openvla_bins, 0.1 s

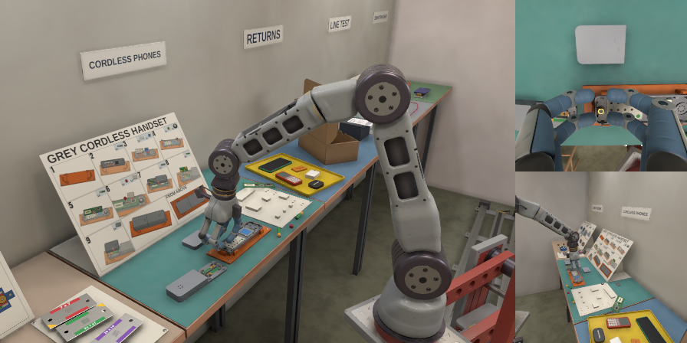R -100 189 1129, -11 88 46, 54 -34 77, 14, tips 18 -16 131, 18 15 131, -18 15 131, -18 -16 130. Base. Camera 1467, 2 -91 -41

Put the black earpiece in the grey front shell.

128 126 127 128 128 128 29 128 128 128 128 128 128 128 128 128 128 128 128 128 128 128
